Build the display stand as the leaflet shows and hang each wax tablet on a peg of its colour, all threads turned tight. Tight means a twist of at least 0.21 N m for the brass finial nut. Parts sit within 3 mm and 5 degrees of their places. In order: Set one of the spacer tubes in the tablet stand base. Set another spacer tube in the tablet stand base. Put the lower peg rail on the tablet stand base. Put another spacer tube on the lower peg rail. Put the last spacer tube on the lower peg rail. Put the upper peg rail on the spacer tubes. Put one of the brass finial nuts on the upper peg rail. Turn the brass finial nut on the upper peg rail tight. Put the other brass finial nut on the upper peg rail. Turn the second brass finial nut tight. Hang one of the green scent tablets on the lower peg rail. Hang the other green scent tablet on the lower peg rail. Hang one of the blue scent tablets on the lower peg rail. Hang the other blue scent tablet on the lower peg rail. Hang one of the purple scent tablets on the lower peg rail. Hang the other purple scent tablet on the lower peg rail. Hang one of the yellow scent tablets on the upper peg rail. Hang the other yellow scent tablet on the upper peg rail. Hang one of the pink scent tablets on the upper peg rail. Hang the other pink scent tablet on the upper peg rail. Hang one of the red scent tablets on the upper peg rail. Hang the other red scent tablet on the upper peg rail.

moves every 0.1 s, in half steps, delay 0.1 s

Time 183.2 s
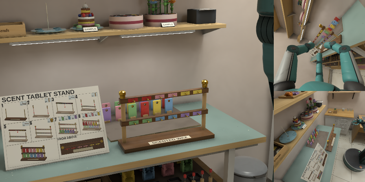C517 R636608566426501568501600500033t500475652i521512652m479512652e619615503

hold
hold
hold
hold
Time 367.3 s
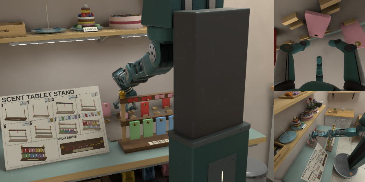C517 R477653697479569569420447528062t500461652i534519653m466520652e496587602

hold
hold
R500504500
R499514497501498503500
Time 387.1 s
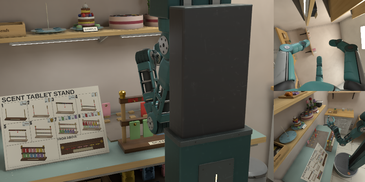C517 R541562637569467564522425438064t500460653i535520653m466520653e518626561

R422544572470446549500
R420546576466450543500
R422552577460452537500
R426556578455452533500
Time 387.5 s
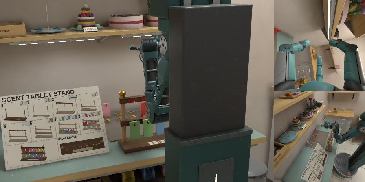C517 R523572653543504590567431471064t500460653i535520653m466520653e517620574

R431560575449454531500
R431564571448456528500
R430568567451456525500
R426572561456460523500
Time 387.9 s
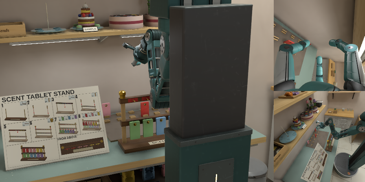C517 R505586669506543590582447520064t500460653i535520653m466520653e522609588

R423576558464464519500
R421578551476470515500
R421580544483476511500
R421582538488480509500
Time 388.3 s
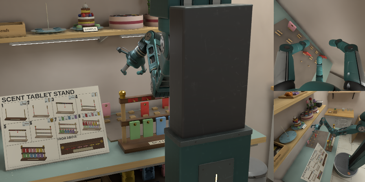C517 R487602681476564573578468554064t500460653i535520653m466520653e522601597

R425582533494486504500
R424590529498490499500
R423598526499494496500
R425600520503498491500
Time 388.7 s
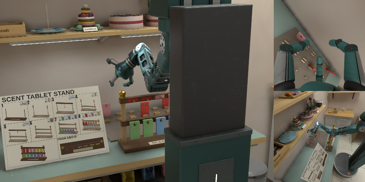C517 R469620687465567566571474565064t500460653i535520653m466520653e516596599

R433594515507502487500
R450572510509506486500
R468548508508506488500
R485526505505504493500
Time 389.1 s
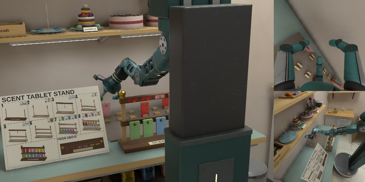C517 R455637691469567567569468565064t500460653i535520653m466520653e506589601

hold
hold
R503502499
hold
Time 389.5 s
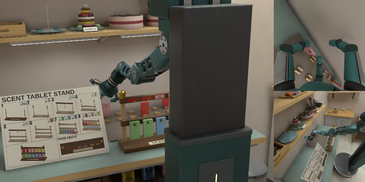C517 R452641692473566570569463562064t500460653i535520653m466520653e504587601

hold
R500518500506500502500
R502534501509500503500
R501538498508500503500
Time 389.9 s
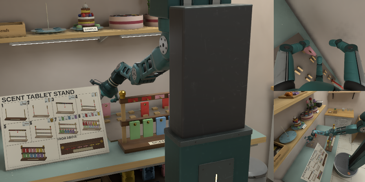C517 R452643692473565571569462561064t500460653i535520653m466520653e504588601

R500530500506500502500t500503500i497498500m503498500
R500518500504500501500t500505500i495497500m505497500
Rt500505500
Rt500505500i495497500m505497500
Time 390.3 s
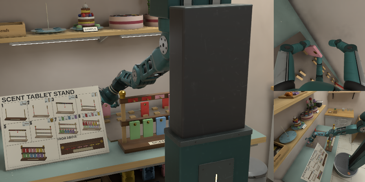C517 R453649692472561574570460559059t500462653i533519653m468519653e504589600

Rt500502499i498499499m502499499
Rt500505499i495497498m507496498
R500498500t500507498i493496497m509495497
R500484500496500499500
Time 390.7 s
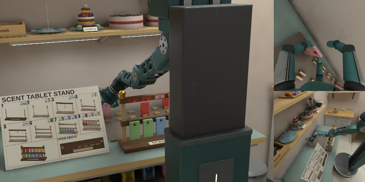C517 R453649692472561574570460559051t500465652i528516652m470517652e504589600

R499464497492500497500t500507498i495497499m509495497
R496442492489500494500
R494428481489498490500
R492422463490498492500
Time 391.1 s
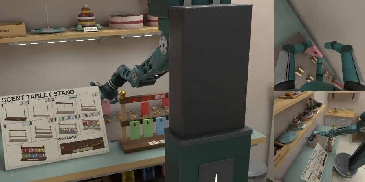C517 R453644691473564572569462561045t500466652i522513650m471517652e504590600

R492424444491498495500
R495420435
R501410430497500501500
R507404431499504502500
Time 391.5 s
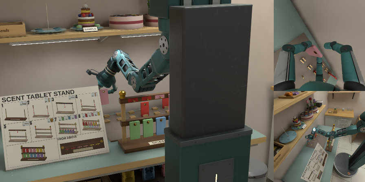C517 R451625680475570567566462565045t500466652i521512650m471517652e503596595

R512402436503508503500
R518400436508512507500
R524400432512516508500
R526402425516522514500
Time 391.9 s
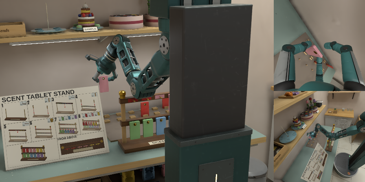C517 R454604666477568570571463560045t500466652i521512650m471517652e502601591

R528412421520526522500
R523430423529528531500
R511454432539530539500
R505470449547528540500
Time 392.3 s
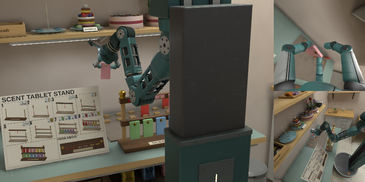C517 R460584650481552583586468539045t500466652i521512650m471517652e501608583

R504478470554522534500
R504480489553514525500
R501480504541508516500
R498486512525504509500
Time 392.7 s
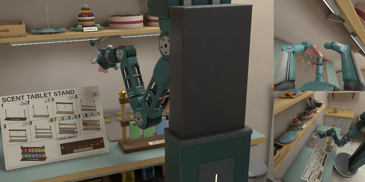C517 R461578642487514598597482515045t500466652i521512650m471517652e507623562

hold
hold
hold
hold
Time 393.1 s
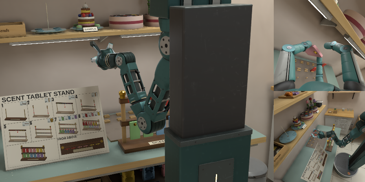C517 R461576644489503599598484511045t500466652i521512650m471517652e509625559

B499500503
B498500511
R500498500 B496500524
R499498497 B494500537
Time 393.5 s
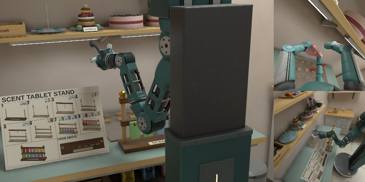C517 R460576643488503599598484513045t500466652i521512650m471517652e508625558

R497498497 B492500548
B490499557
B489499565
R499500497 B488499570
